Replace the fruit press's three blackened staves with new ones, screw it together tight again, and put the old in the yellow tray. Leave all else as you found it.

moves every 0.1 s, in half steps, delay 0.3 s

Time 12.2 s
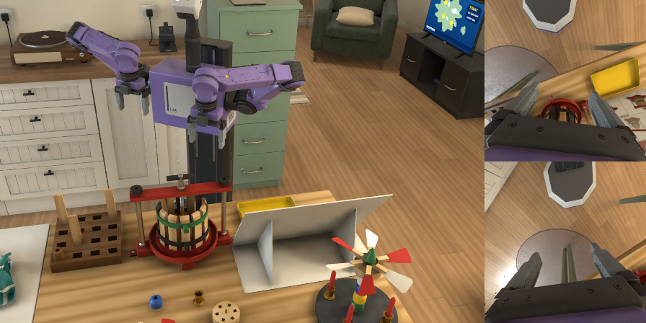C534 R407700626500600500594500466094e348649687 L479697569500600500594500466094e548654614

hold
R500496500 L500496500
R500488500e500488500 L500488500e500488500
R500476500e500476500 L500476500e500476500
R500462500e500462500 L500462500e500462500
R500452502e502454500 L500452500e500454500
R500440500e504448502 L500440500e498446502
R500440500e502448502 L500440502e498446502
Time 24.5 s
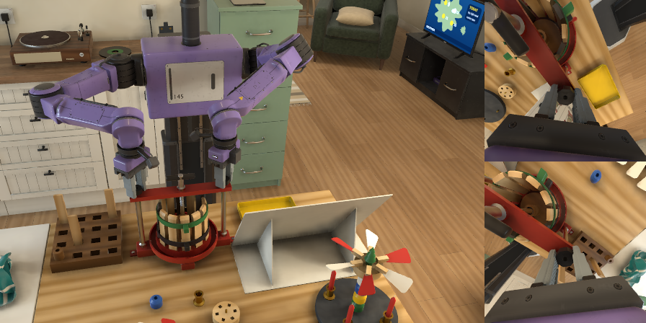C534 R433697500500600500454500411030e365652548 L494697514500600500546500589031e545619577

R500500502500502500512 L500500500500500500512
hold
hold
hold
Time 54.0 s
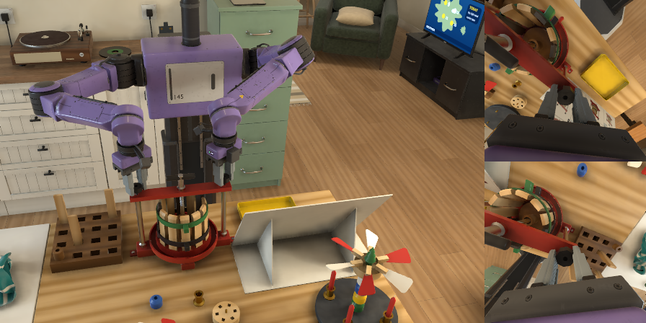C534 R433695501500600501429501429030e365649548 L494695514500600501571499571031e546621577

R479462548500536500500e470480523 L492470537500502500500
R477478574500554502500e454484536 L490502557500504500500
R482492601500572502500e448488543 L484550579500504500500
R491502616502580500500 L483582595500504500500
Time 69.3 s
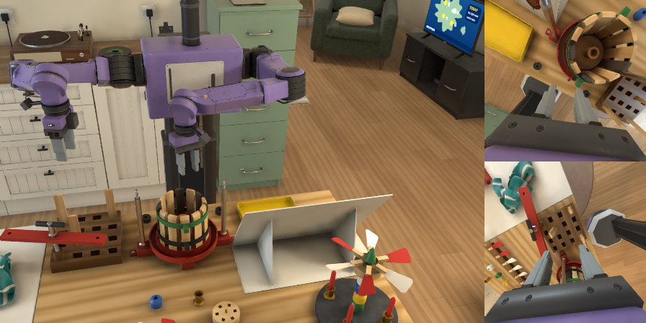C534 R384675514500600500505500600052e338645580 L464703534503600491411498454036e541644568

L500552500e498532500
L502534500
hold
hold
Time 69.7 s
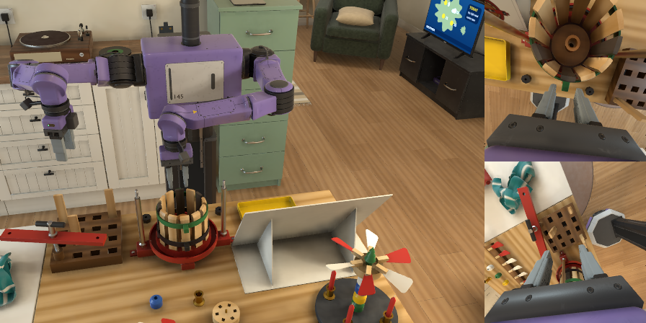C534 R384675514500600500505500600052e338645580 L458714530503599490402501479036e535653566

hold
hold
hold
hold
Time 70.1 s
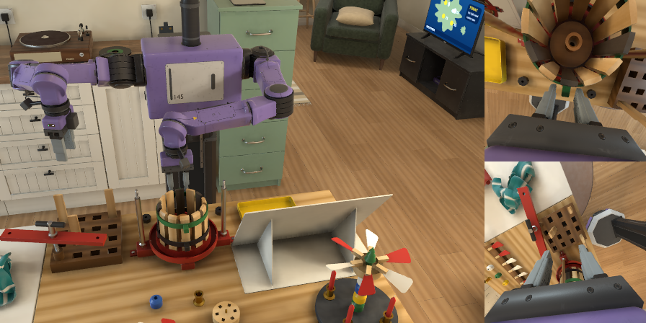C534 R384675514500600500505500600052e338645580 L459718530503599490402500478036e535656567

L500500500500500500464
hold
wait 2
L500486500
L500460500
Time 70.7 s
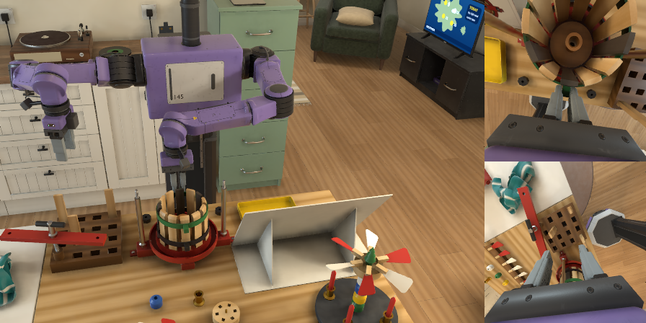C534 R384675514500600500505500600052e338645580 L459718530502599490402500478013e535656567

L500434500
L500416502e504452502
L508398503e508446505
L520378504e517436510
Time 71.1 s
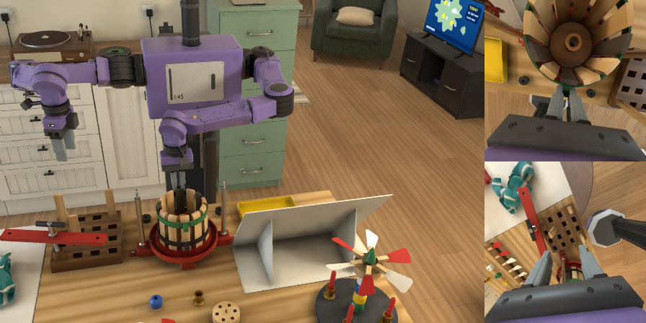C534 R384675514500600500505500600052e338645580 L459714530502599490402500478013e535652567

L543370508500502500500e536428518
L569378515500504500500e562430528
L600400522500506500500e589448539
L628426525500508498500e608468549
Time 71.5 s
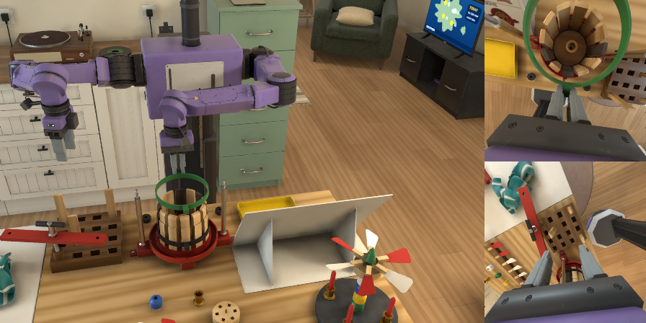C534 R384675514500600500505500600052e338645580 L461695531502599490402500478013e538641568

L646452528500508498500e621490560
L656474531502508498500e626506573
L657490535502508498500e624518584
L657498539502508498500e617526596
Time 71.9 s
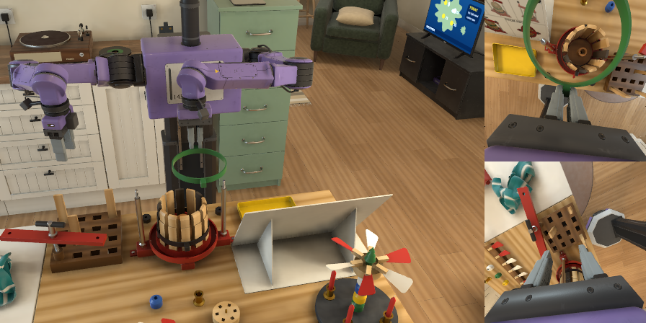C534 R384676514500600500505500600052e338645580 L476679534501599489402499482013e551634574

L654500545500510498500e608530607
L654500549500510498500e597530618
L653502555500508498500e586532629
L651502561502508498500e573532638
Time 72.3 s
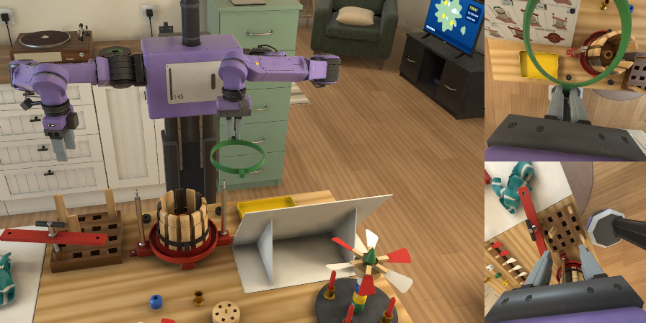C534 R384675514500600500505500600052e338645580 L504675540501599489401500487013e574637589

L648502569502508498500e556532642
L643500574502508500500
L641506578500508498500
L635516579500508498500
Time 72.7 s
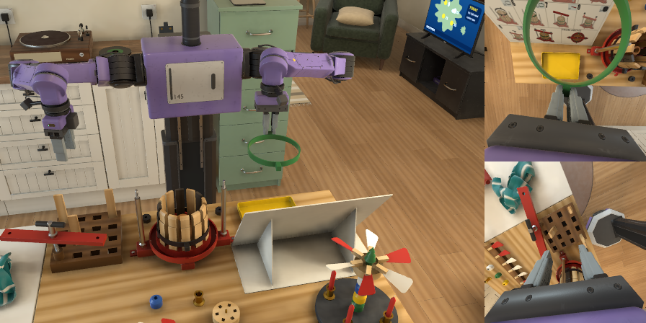C534 R384675514500600500505500600052e338645580 L535675551500599489400500494013e593644618

L625538579500508498500
L614568571502508500500
L596598562
L576624548500504498500
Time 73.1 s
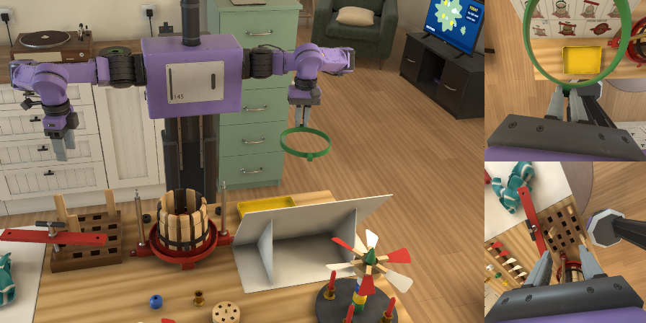C534 R384675514500600500505500600052e338645580 L560677565500599489400500499013e596649646

L557640536500504498500
L540650526
L528654519e489502527
L519656514
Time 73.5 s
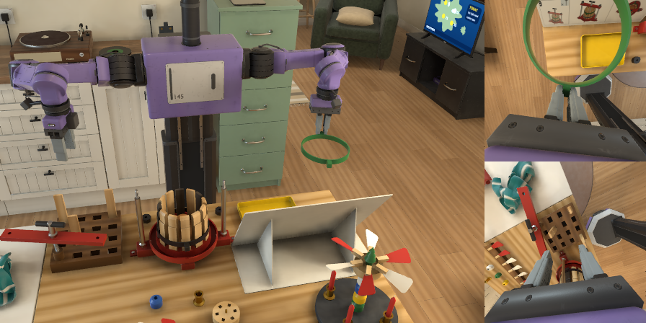C534 R384675515500600500505500600052e338645580 L576696576499599490400500503013e591654664

L511654509
R500500500 L506648505
L502628502
L500600500
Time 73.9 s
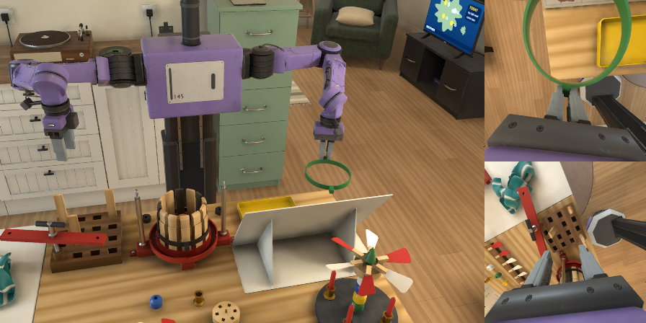C534 R384675514500600500505500600052e338645580 L581720579499600491400500504013e590654667

L500564500
L500532500498502500500
hold
L498500500498500500500
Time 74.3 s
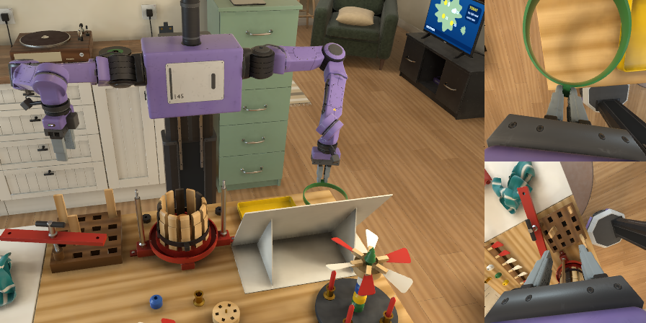C534 R384675514500600500505500600052e338645580 L582746580499600491400500504013e593655660

L498498500
hold
hold
hold
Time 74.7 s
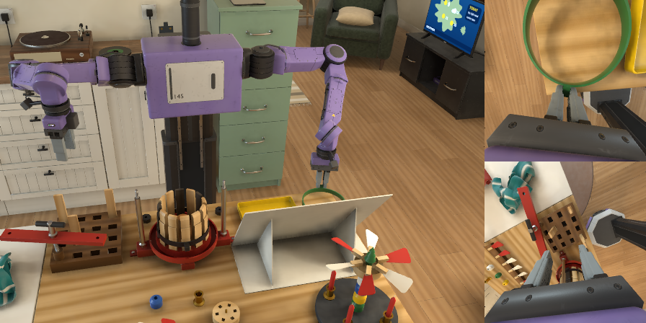C534 R384675514500600500505500600052e338645580 L582749580500599490400500505013e593655659

L500510498
L500522498
L500530498498500500500
L500528498
L500518500
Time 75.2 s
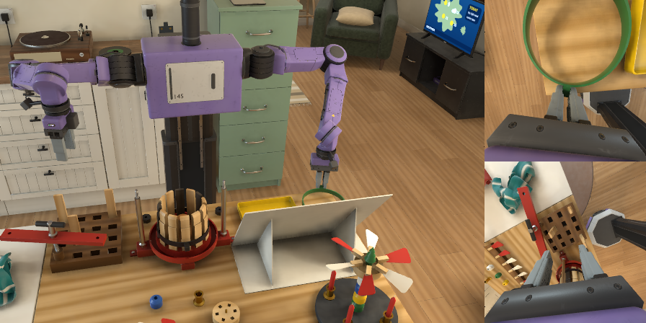C534 R384675514500600500505500600052e338645580 L582751580500599490400500504013e593656658

hold
hold
hold
hold
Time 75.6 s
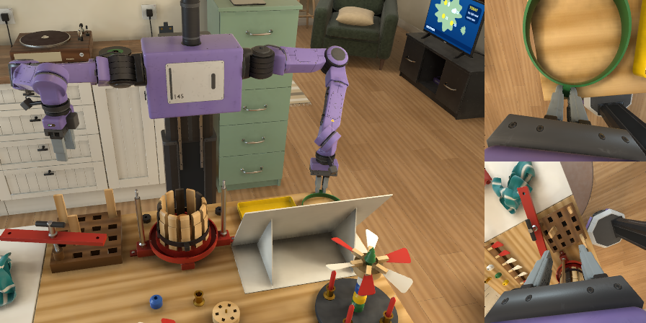C534 R384675514500600500505500600052e338645580 L582755580500599489400500504013e594656656

L500500498500500500515
hold
hold
hold
L500486500
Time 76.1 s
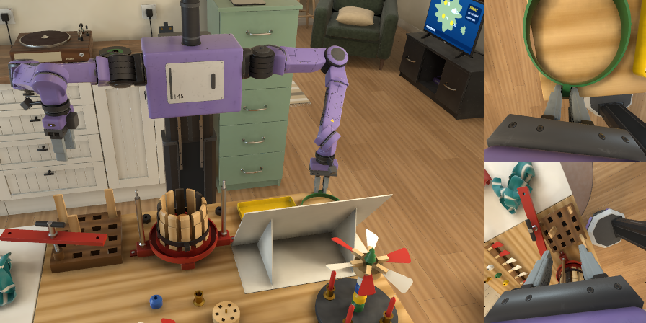C534 R384675514500600500505500600052e338645580 L582754580500599489400500504028e594656656

L500462500
L490444497
L473444491500498500500
L442452478500496500500
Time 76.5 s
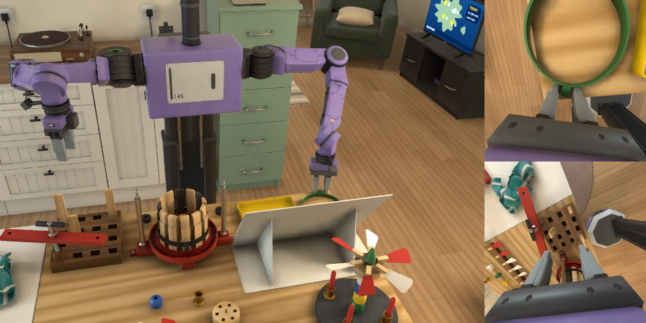C534 R384675514500600500505500600052e338645580 L582753579500599489400500504028e594656656

L407458463502494500500
L378460452502492500500
L365462447500492500500
L361466446500492500503
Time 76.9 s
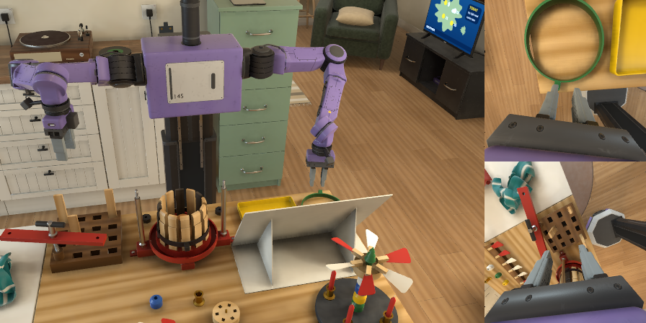C534 R384675515500600500505500600052e338645580 L575743577500599489400500503028e593655659

L359468446500492500500e501500363
L359472446500492502500e486502352
L359474446500490502500e473500349
L359474446500490502500e455494345
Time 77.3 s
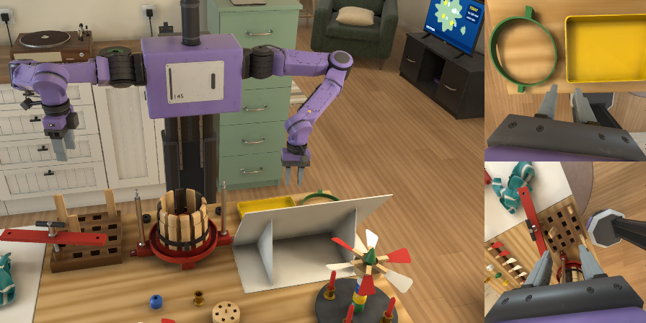C534 R384675514500600500505500600052e338645580 L548736566501599489400501497031e596655635

L359474446500492500500e437492345
L357474446500492500500e424488354
L357474446500492502500e405486362
L357476446498492502500e395484377
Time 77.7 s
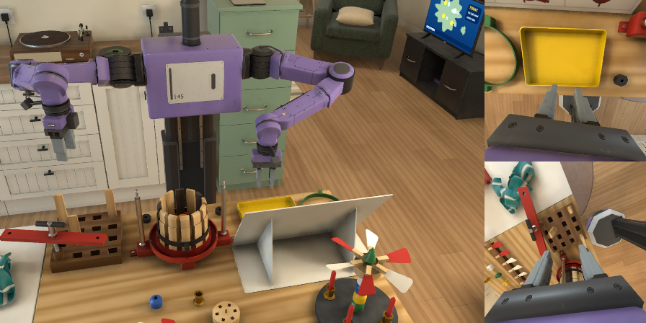C534 R384675514500600500505500600052e338645580 L522731556501599490400501491031e589655606

L359476444498492502500e386488392
L359480444498492502503e379490406
L357480444500490502500e371494419
L361484446500490502500e372496435
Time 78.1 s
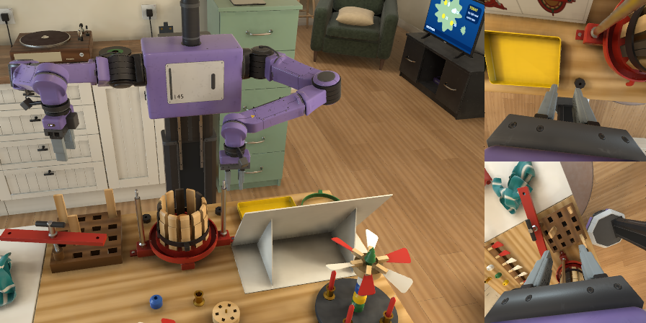C534 R384675514500600500505500600052e338645580 L499727547502599490401501487031e575653587

L368490449498492502500e374506450
L390498455498494502500
L417508466498496502500
L450524479
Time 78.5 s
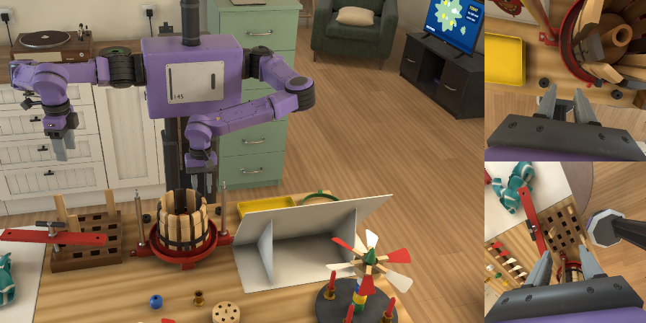C534 R384676514500600500505500600052e338646580 L470724536503599490402501480034e546651569

L479540490
L499550494e490532499
L502552496e500534502
L502540498e500530502
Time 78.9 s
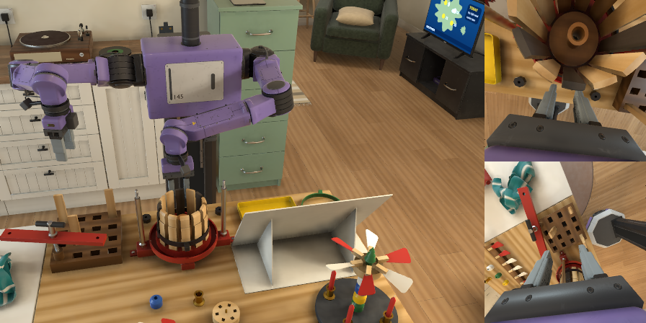C534 R384675514500600500505500600052e338645580 L458726532503599490402500479034e534653566

L500524500e496512500
Le498506500
L502500500
hold
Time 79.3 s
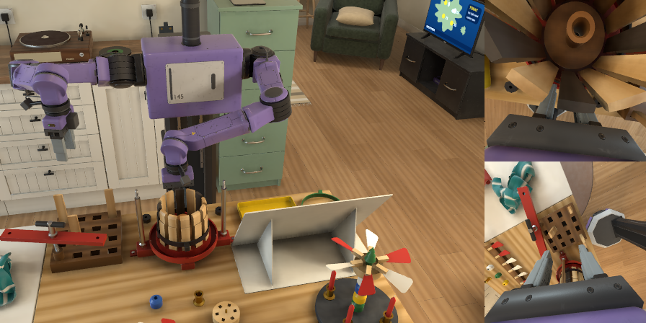C534 R384675514500600500505500600052e338645580 L458735531502599490402500479034e533659566

hold
hold
hold
L500500500500500500466
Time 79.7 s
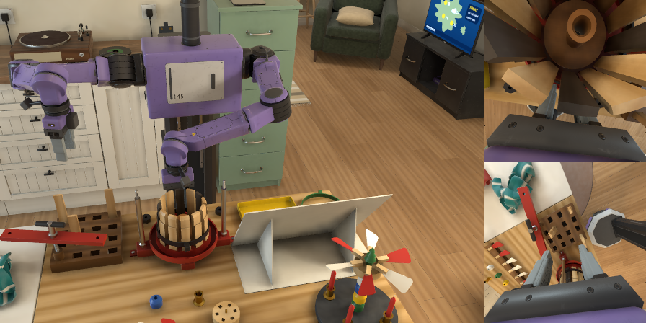C534 R384675514500600500505500600052e338645580 L458735531502599489402500479034e533659566

hold
hold
hold
L500496500
L500474500
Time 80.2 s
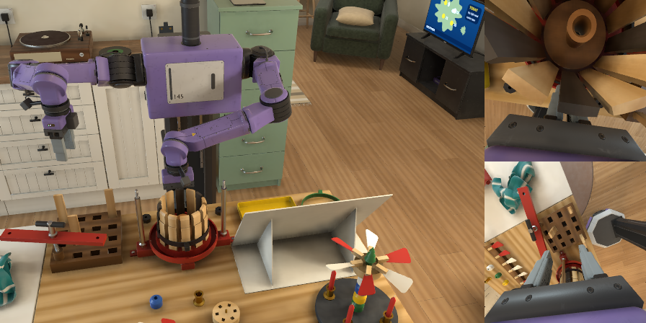C534 R384675514500600500505500600052e338645580 L458735531502599489402500479013e533659566

L500448500
L500428500e506460499
L500422500e506458501
L500422500e504462500
L500424500
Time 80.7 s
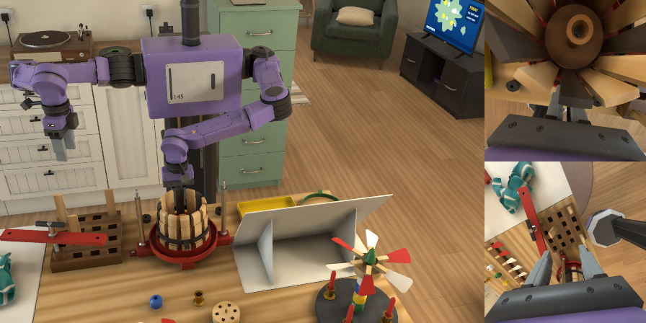C534 R384675514500600500505500600052e338645580 L458731531502599490402500479013e533656566

L500424500
L502420500
L506402501e507446509
L514382503e513438513
